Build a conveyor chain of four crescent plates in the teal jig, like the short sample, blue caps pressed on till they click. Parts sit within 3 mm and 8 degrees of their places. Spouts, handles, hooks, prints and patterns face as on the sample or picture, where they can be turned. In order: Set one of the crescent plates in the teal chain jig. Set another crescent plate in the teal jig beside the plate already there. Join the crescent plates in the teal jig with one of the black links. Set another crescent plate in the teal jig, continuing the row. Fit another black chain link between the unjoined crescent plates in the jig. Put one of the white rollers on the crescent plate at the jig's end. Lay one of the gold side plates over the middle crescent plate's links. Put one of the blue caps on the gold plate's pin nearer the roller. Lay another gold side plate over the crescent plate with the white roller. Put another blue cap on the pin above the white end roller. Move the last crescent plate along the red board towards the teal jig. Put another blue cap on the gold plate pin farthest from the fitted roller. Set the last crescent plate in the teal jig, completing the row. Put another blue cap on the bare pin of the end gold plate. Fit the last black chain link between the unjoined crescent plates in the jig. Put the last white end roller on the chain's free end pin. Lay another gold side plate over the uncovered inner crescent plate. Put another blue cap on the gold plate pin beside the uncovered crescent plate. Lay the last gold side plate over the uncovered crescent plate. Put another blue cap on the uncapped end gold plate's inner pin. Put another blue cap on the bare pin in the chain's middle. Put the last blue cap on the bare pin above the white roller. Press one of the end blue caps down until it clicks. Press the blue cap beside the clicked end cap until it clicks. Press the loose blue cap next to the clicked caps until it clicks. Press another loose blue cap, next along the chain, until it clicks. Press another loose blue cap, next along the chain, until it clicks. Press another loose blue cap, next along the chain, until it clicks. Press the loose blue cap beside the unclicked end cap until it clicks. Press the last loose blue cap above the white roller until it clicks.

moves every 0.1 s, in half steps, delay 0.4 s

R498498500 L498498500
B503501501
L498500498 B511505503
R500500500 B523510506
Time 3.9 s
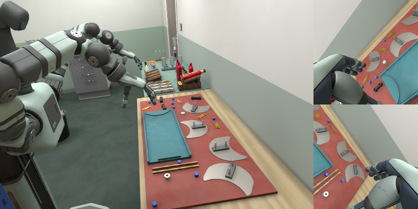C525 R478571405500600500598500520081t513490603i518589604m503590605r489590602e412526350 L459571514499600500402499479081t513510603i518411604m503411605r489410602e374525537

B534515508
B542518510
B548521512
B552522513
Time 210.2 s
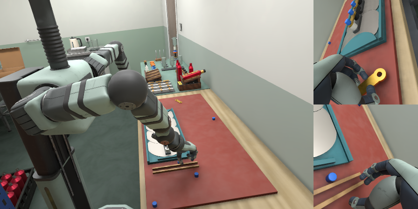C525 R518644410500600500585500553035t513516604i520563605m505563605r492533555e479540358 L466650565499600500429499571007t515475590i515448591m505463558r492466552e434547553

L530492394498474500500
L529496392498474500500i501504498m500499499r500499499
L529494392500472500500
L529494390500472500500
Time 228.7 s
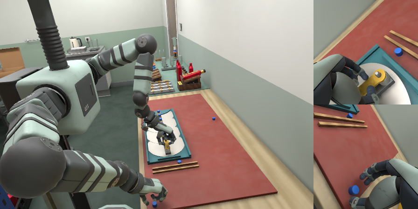C525 R482648372500600500593500536034t513516604i520563605m505562605r492534555e446550312 L497645443499598481401497489007t514476591i515449592m505463554r492465549e485534469

Rt500503501i500495500m500495500 Lt500502500i500498500
Rt500502500i500496500 L496498503t499503500i499496500m500500501r500500501
Ri499499499m500498499 L499492504t499506501i499492500m500501504r500501503
Rt501507498i499498499m500497498r500500499 L504478507t499505500i499492500m500500505r500501504
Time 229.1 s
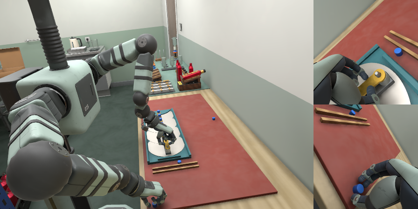C525 R482652372500600500593500535020t513523604i520555605m505555605r492534555e448553312 L497645443499598481401497489008t514476591i515448592m505463554r492465549e485534469

R498496502t501511497i499497499m500496498r500500497 L513464516502500500500t500502500m500500505r500501504
R497478507t501511496i499496499 L534466536504500499500i500498500m500500505r500501504
R499460516i499494498m499494498 L556472556506500501500e492470581
R507452544t500510497i499493498r500500498 L568482566508500500500e493480587
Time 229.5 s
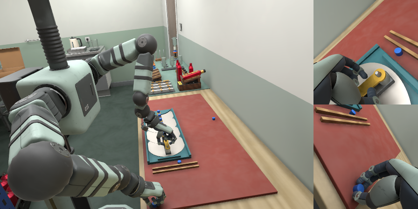C525 R482652372500600500593500536012t513526605i520551605m505551606r492534555e448553312 L497645443499598481401497489014t514480591i514444592m505463555r492465550e485533470

R512454571m500493497r500500498 L571490571508500500500e492492573
R514466591t500511497r500500498 L571494571508500500500
R514478601t501512496r500500498 L571494571508500498500
R515484603r500500498e594464644 L571492569508502498500
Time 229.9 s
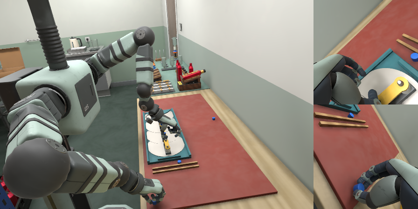C525 R482649372500600501593500535010t513529604i520551605m506551605r492534552e448550313 L503639448499599483401498489019t514483591i514439592m505464561r492466554e483526480

R515484603t501513496r500501498 L569492570508500498500
R513484604 L569492568508500500500
R513484604 L569494568508500500500
R514484601t501514495m499493497r500501499 L568492564508500498500
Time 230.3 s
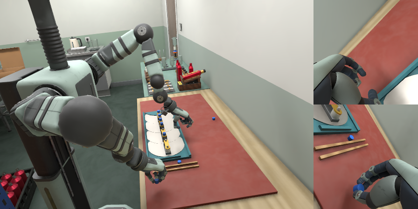C525 R486641390500600500593500536009t513528604i520550605m506550605r492534550e467540332 L521637465499599490401498489019t514482591i514439592m505464562r492466555e481525493

R514486601 L560492557508500498500
R514486599e501502587 L546494544506500499500
R513484597i499493498r499501499 L531496531504500499500
R512484591t501514495 L513496514
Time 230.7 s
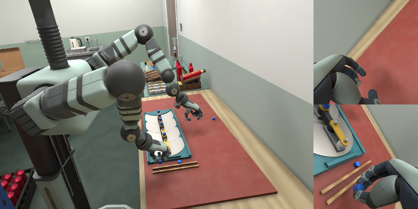C525 R489638409500600500593500536009t513528604i520550605m506550605r492535548e479534363 L534636478498600495401498489019t514482591i514439592m505464562r492466555e481526500

R513486585
R509490565t501515495m500492497
R504492542
R502494520 L499498496
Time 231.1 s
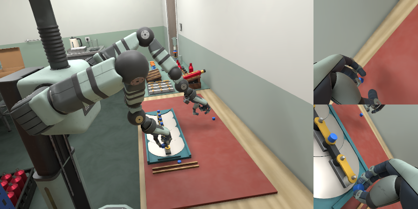C525 R494635433500600499593500536009t513529604i520550605m505550605r492536547e479534384 L547635490499600500401499489019t514482591i514439592m505464562r492466555e482529501

Rt501513495
Rt501512496i499494498m499493497
Rt500511496m499494497
Rt500510496i499495498
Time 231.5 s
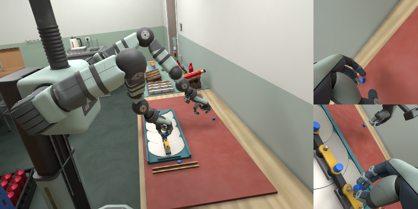C525 R497633448500600499593500536009t513529604i520550605m506550605r491536546e477534395 L547635491499600500401499489019t514482591i514439592m505464562r492466555e482529502

hold
R497500496t501511496i499495498 L497498496
R497500495t502514495i499494498m500493497
Rt502515495i499493498
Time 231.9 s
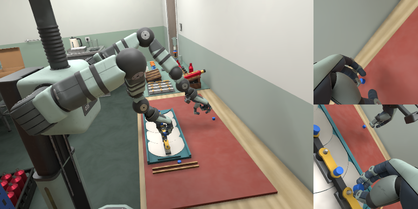C525 R497632448500600499593500536009t513529604i520550605m505550605r491536546e477534395 L547635490499600500401499489019t514482591i514439592m505464562r492466555e482530501

Rm500492497
hold
Rm500492496
Li500499501m500500501
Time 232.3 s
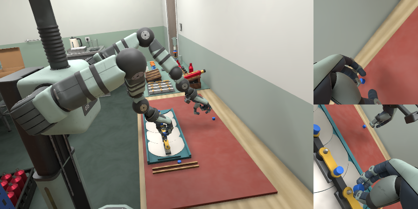C525 R497632448500600499593500536009t512529604i520550605m505550605r491536546e477534395 L547635490499600500401499489019t514482591i514439592m505464562r492466555e482530501

Lt501504506i500493508m499499510
Lt501514513i501483513m499488530
Lt499523512i504478510m499468539
Lt499523506i506482504m501451531
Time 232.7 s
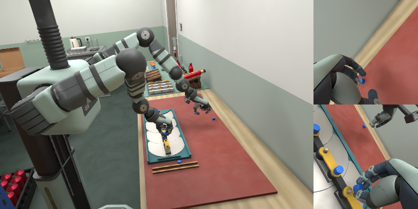C525 R497632448500600499593500536008t513529604i521550605m505550606r491536546e477534395 L547635490499600500401499489019t514482591i514439592m505464562r492466555e482530501

Lt499514500i504492500m501459513
Lt499506498i503496499m501476501
Lt499502499
hold
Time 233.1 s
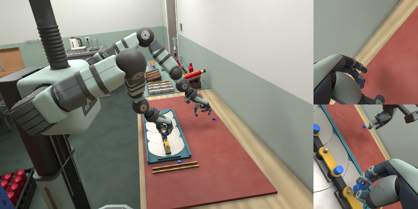C525 R497632448500600499593500536008t513529604i521550605m506550605r491536546e477534395 L547635490499600500401499489046t514496603i515421605m504453592r492466555e482530501

Lt500501500
Rt501513495i498493497
hold
hold
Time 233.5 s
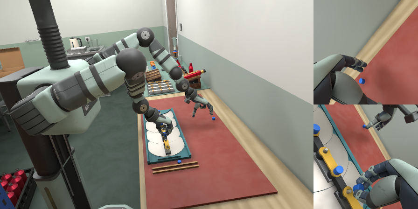C525 R497632448500600499593500536008t513529604i521550605m506550605r491536546e477534395 L547635490499600500401499489081t513509603i520412604m505413605r492466555e482530501

hold
hold
Rt501515495
hold
hold
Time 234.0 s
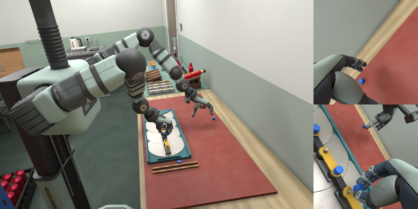C525 R497632448500600499593500536008t513529604i520549605m505550605r491536546e477534395 L547635490499600500401499489081t513511603i520411604m505411605r492466555e482530501

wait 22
R498508498497500496500e504516501 L511496512t500493501i500507501m500504500
R496516499497500495500e507528505 L528500527t500489501i500510501m500508500
R496518501e507530505 L546520546t500487501i500512501m500510501
R498514500500500498500e508526498 L558538558t500488500i500511500m500511500
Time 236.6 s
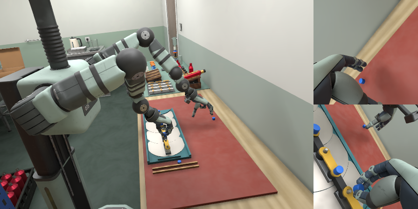C525 R497632448500600499593500536008t513529604i520549605m505550605r491536546e477534395 L547635490499600500401499489081t513511603i520411604m505411605r492466555e482530501

R498508498e505518497 L563548561t500489500i500511500m500511500
L558546554t500489500i500511500m500511500
L541538541t500493500i500505500m500511500
L526526525t500495500i500505500m500505500
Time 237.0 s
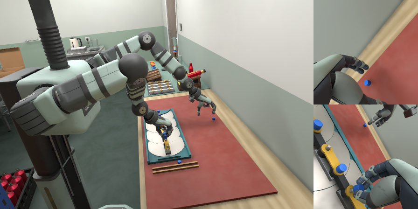C525 R497636448503600498593498536008t513529604i520549605m505550605r491536546e478538396 L555638497499600500401499489065t513499604i520423605m505420605r492466555e483534503

L510512510t500497500i500504500m500505500
Lt500497500i500503500m500501500
Lt500501500i500501500
Lt500499500i500501500m500501500
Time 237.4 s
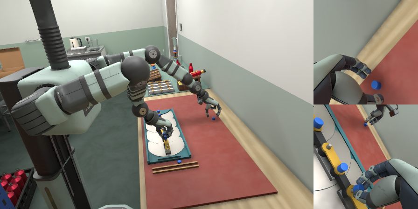C525 R497636448503600498593498536008t513529604i520549605m505550605r491536546e479540395 L566648508499600500401498489041t513487604i520434605m505434605r492466555e487551504

Lt500492499i499504500m500505499r500500499
Lt500498500i500501500m500501500r500500501
R498502498500500498500 L498504498502500500500t500494499i500503499m500503499r500500499
R498508498e504514499 L500514500t500500501i500502500m500502500r500500501
R498512498498500498500e507526496 L498518500t500496500i500506500m500505500
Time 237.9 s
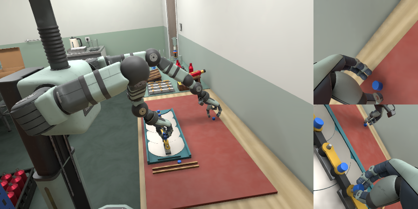C525 R497636448503600498593498536008t513529604i520549605m505550605r491536546e479540395 L567649509499600499401499489037t513485604i520437605m505436605r492466555e487555504

R499512496e509528492 L498514498t500494501i500508501m500508501
R497510496e506520491 L498508498t500495500m500510501
Lt500496500i500505500m500504500
R498502498 Lt500495500i500504500m500504500
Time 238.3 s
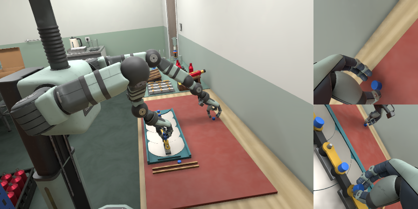C525 R497637448504600497593497536008t513529604i520549605m505550605r491536546e479541396 L567650509499600500401499489027t513480604i520440605m505439604r492466555e487557503

Lt500493498i500504499m500502499r500500499
Lt501488496i499507498m500505498r500500497
hold
Lt501491497
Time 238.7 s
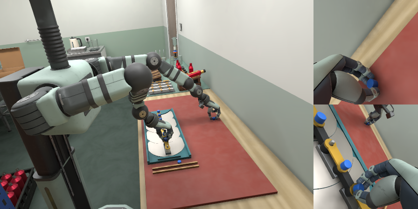C525 R497639448504600496593498536008t513529604i520550605m505550605r491536546e480545395 L567653509499600500401499489014t513475605i520448606m505448606r492466556e487559503

Lt501491497i499507497m500505498r500500498
Lt501490497i498508497m500506498r500500498
Rt501508498i499497499m500496498 Lt501489496r500500498
Rt500499500i500499500m500499500 Lt501488496r500500498
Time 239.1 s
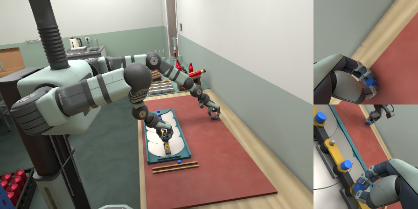C525 R497640448504600496593497536008t513529604i520549605m505550605r491536546e480545395 L567653509499600500401499489009t513471604i520449606m505450605r492466553e487559503

Ri500501500m500501500 L493486495r500500498
L484468491t501487496r500500498
Rt500500499i500501500m500501500 L464458483500500498500i499508498r500499498
Ri500502500m500502500 L435462470i499508497
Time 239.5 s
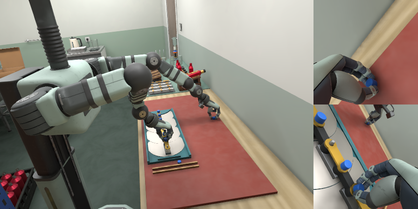C525 R497640448504600496593498536009t513529604i520549605m505550605r491536546e480545395 L567653509499600500401499489008t513471604i520450605m505451605r492466551e487559503

Rt500495500i500505500m500506500 L414470460500500498500i499509497m500506497
R498496498t500491501i500509500m500510500r500499504 L405476456500500498500t501488496i499508497m500505497r500499499
R503484495t500493501i500507500m500507500 L403482452498500498500
R514468487r500499504 L403484452498500498500
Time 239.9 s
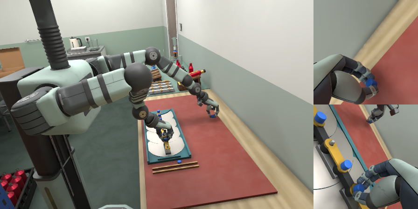C525 R497640448504600496593498536012t513526604i520551605m506551605r491536546e480545395 L564648507500600500401500489008t513471604i520450605m505451605r492466549e487551504

R535464473r501499504 L403484452500500498500
R563474457502500502500r501499504 L403482452e484466503
R583488445r500499504 L403482452500500500500t502487496r500499499
R590496439 L405484452500500498500
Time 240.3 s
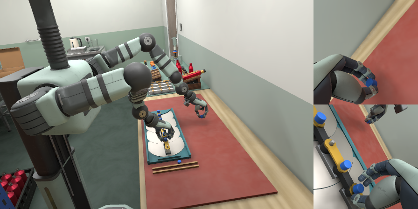C525 R497639448504600496593498536025t512521604i520558605m506559605r491536548e480545394 L548643500502600500401502489008t513471604i521451605m506451605r492465548e482535507

R592500439500500502500 L403484452
R591500437502500502500e504516438 L403482454500500498500
R589500437502500502500 L405484456498500498500
R591502437502500502500 L410484457
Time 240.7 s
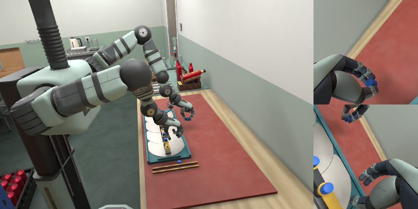C525 R509634440503600497593498536029t512518605i520560605m506560605r492534554e481540382 L525639489504600499401503489008t513471604i521451605m506451604r492464547e478527507

R590502439 L423488464500500498500t503488496m499505498
R584502440502500502500 L444490473
R570500451 L466494482
R552498465 L484498493
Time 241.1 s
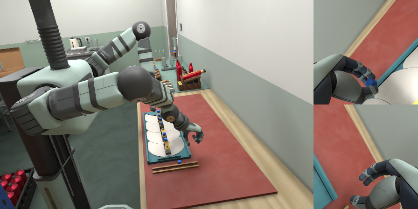C525 R526634428502600498593499536029t512518605i520560605m506560605r491534555e482542370 L508636481505600499401505489008t513471604i521451605m506451604r492464546e479522501

R529500480
R509500494
R500498500
Lt501488496m500503499
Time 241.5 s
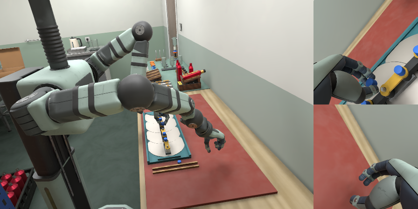C525 R547634414500600499593500536029t512518605i520560605m506560605r491534555e482546366 L493633474507600498401506490008t514471604i521451605m505451604r492464546e481522482

L497498496
hold
hold
hold
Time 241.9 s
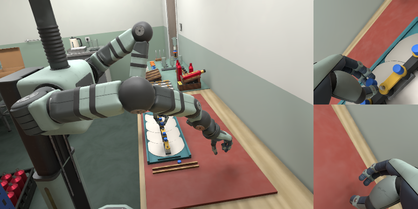C525 R551635412500600499593500536029t512518605i520560605m506560605r491534555e482547366 L493633474506600498401506489008t514471604i521451605m505451604r492464546e481522481

hold
L496500499
R498498500 Lt502489497
hold
hold
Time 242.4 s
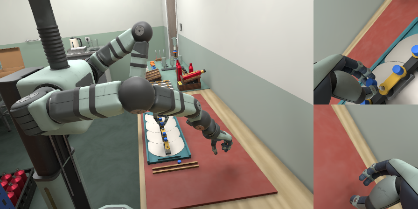C525 R551635412500600499593500536029t512518605i520560605m506560605r491534555e482547366 L493633474506600498401506489008t513471604i521451605m505451605r492464546e481522481

R496498501 Lt501490497
L498502498t501491497i498506498m500502499
L498512500t501492497
L498520500500500502500
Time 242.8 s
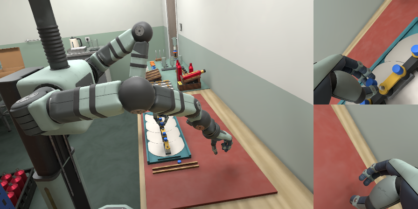C525 R551634412500600499593500536029t512518605i520560605m506560605r491534555e482547366 L493633474506600498401506489008t513471604i521451605m505451605r492464546e481522480

L498520500t501491497
L498516498t502488496i498508497m500504499
Lt502485495i498509497m500505498
L496502499
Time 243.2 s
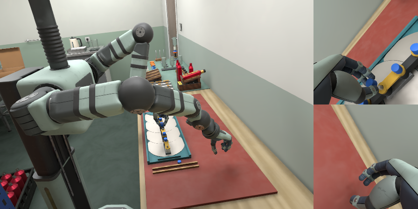C525 R551634412500600499593500536029t512518605i520560605m506560605r491534555e482547366 L493635474506600498401506489009t513472604i520451605m505451605r492464546e482523480

Li498510497
Li498510496
L498500498t501487496
L498504498t501488496i499509496m500504498
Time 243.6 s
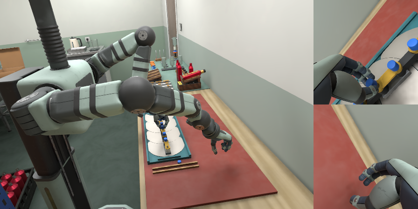C525 R551634412500600499593500536029t512518605i520560605m506560605r491534555e482547366 L493638474505600498401505489008t513471604i520450605m505451605r492464546e484527481

L498510498t501488496i499508497
L498512498m500503499
L498512498
L498508498
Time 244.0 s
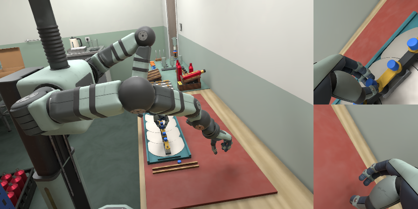C525 R551634412500600499593500536029t512518605i520560605m506560605r491534555e482547366 L493638474505600498401505489008t513471604i519451605m505451605r492464546e484527481

L498504498
hold
hold
Lt501491497i499506498
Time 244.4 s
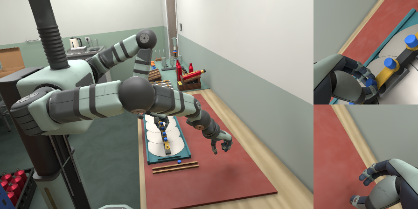C525 R551634412500600499593500536029t512518605i520560605m506560605r491534555e482547366 L493641474505600498401505489008t513471604i520451605m505451605r492464546e485530480

Lt500497499i500502499m500501499
Lt500501500i500499500m500499500
hold
Li500499500m500499500
Lt500501500i500499500m500499500
L498498498t500503500i500497500m500496500
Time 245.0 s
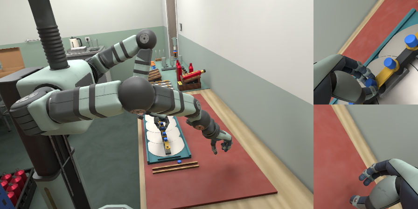C525 R551634412500600499593500536029t512518605i520560605m506560605r491534555e482547366 L493641474506600498401505489008t513472604i520451605m505451605r492464546e485530480

L497494496t500508500i500492500m500491501r500501503
L499478494t500508500i500492500m500490501r500502505
L501462484t500505500m500494500r500502506
L508460460500500502500r500501505
L517468433501500504500r500501504
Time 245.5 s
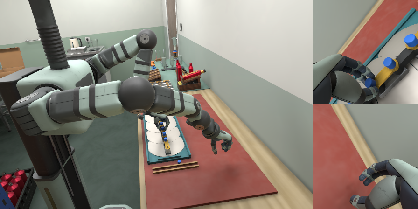C525 R551634412500600499593500536029t512518605i520560605m506560605r491534555e482547366 L493641474505600498401505489013t512474604i520448605m505449604r492464546e485530480

L524482416501500504500m501500500
L527496409503500505500
L525502413503500505500r500500501
L523504422501500504500
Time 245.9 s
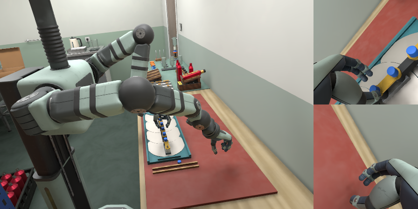C525 R551634412500600499593500536029t512518605i520560605m506560605r491534555e482547366 L494635471505600498401505489028t512481604i520440605m505440605r492466553e482523476

L517506444500500502500
L509506464500500502500
L505502483
hold
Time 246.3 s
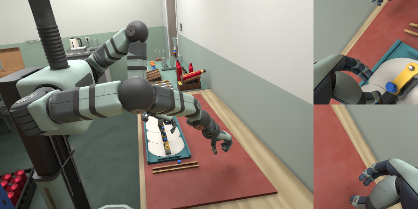C525 R551634412500600499593500536029t512518605i520560605m506560605r491534555e482547366 L499633454502600500401502489029t512481604i520440605m506440605r492467555e477520463

L498500500
hold
hold
hold
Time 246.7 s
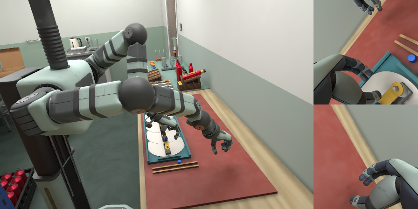C525 R551634412500600499593500536029t512518605i520560605m506560605r491534555e482547366 L503635443499600501401499489029t512481604i520440605m506440605r492467555e476522458

hold
L498498502
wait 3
Lt500501501i499498501m500501500
Lt500507502i498491502m499507497
